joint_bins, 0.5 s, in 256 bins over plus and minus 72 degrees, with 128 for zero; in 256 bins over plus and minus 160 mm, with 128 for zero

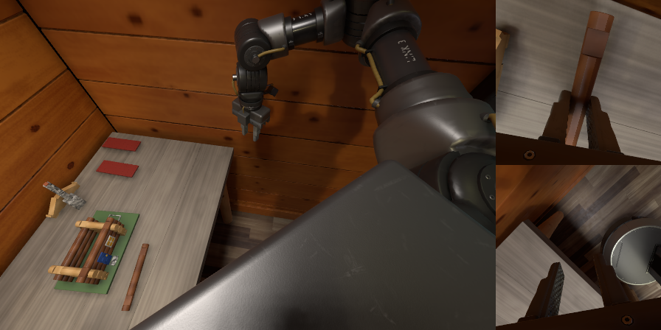R joints 103 39 -114 106 -72 6 45, 509 -297 1007, 0 0 -100, -94 -34 0, 36. L joints 81 84 -119 90 -52 -1 -31, 323 643 849, 1 1 -100, 80 -60 0, 20. Torso joints 816. Base. Camera 111 -37 1501, 49 -31 -82, -53 -85 0

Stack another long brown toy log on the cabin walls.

128 128 128 128 128 128 128 83 137 117 138 149 108 120 114 30 128 128 128 128
